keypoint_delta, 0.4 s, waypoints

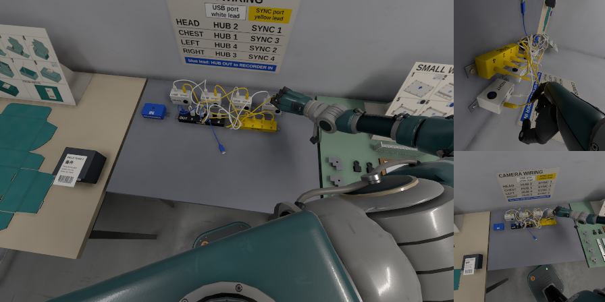R 220 614 509, 1 44 90, -100 -1 2, 23, tips 17 21 107, 17 74 111, 6 43 74, -10 40 66, -21 39 60. Base. Head -18 65. Camera 740, 0 91 41, 100 0 0

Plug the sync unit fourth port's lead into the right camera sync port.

R497470467487498502509498501t501508500i500497496m500500500r500499500l500500500 B500500500
